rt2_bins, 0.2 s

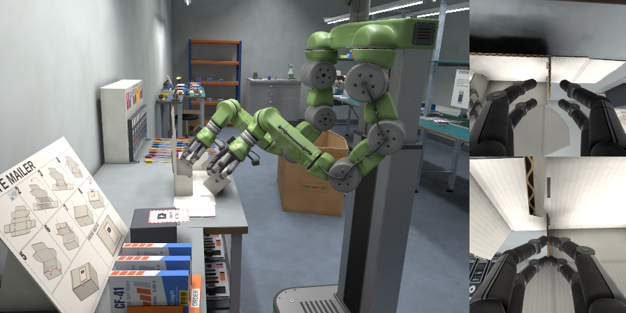R 588 -195 76, 64 -2 -77, 4 100 0, 0, tips 19 -6 146, 18 7 146, -18 5 146, -18 -3 144. L 503 18 87, 69 -3 -72, 4 100 -1, 36, tips 18 26 147, 18 -26 147, -18 -26 147, -18 26 147. Base. Camera 639 1260 478, -16 -95 -26, -99 16 3

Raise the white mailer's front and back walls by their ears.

0 128 128 128 128 128 128 255 128 128 128 128 128 128 128 128 128 128 128 128 128 128 128 128 128 128 202 128 123 128 128 132 128 128 133 128 128 124 128 128 128 128
